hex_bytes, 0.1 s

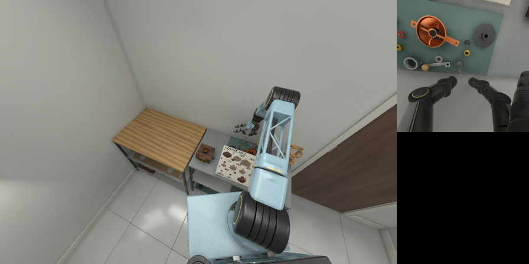R 479 999 815, -5 100 8, -94 -8 34, 25, tips 0 -25 175, 30 123 158, 0 23 178, -30 124 157. Base. Camera 1186, 0 77 64, 100 0 0

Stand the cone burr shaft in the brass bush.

7FB7E7840800800800D6B800800800800800800800800800800800800800800800
